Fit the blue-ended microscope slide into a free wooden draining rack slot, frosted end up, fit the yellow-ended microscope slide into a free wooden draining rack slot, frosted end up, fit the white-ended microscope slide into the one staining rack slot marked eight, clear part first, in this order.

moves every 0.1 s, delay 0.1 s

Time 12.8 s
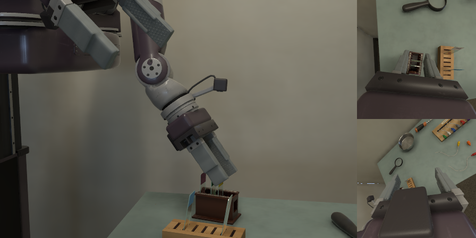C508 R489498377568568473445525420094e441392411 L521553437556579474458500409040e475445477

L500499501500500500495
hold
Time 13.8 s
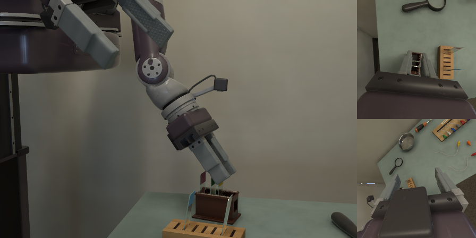C508 R489498377568568473445525420094e441392411 L521553437556579474458500409025e475445478

L499483501
L499481501
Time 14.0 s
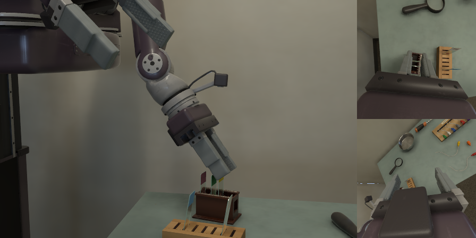C508 R489498377568568473445525420094e441392411 L521551437556579474458500409025e474443478

L500480501
L500476500501499499500
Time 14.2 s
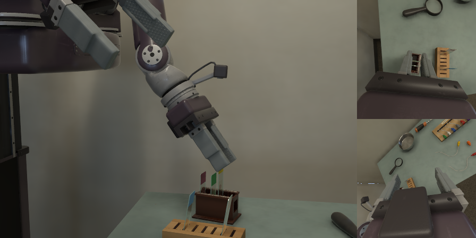C508 R489498377568568473445525420094e441392411 L521547437556579473458500409025e474439479

L500468498501498498500
L499466488501497498500
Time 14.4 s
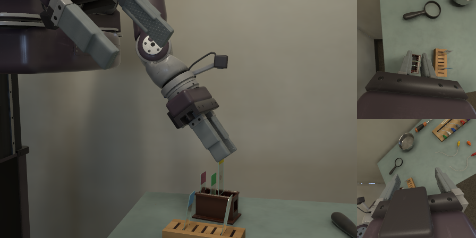C508 R489498377568568473445525420094e441392411 L521542437556579474458500409025e473435479

L497471473500497498500
L495482460500498499500
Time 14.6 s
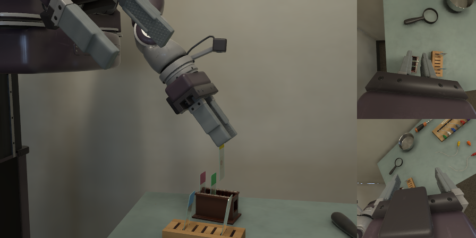C508 R489498377568568473445524420094e441392411 L521534435558578475460501408025e472429479

L493494452500498502500
L491506453500498504500
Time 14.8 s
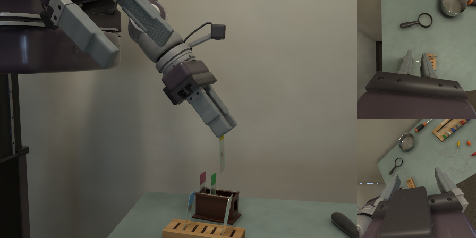C508 R489498377568568473445524420094e441392411 L520530426559577477461502408025e471428474

L490517460500498506500
L491524473501498508500
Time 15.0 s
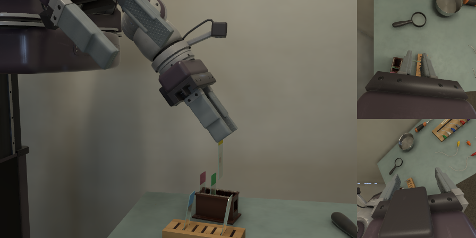C508 R489498377568568473445524420094e441392411 L518531416557579478463501407025e470430467

L492529486503498509500
L494527496503498507500
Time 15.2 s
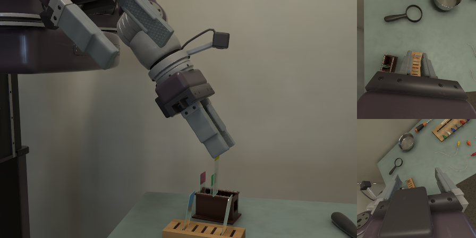C508 R489498377568568473445524420094e441392411 L516537409553583481465500406025e471435462

L496521501501499504500
L498513502
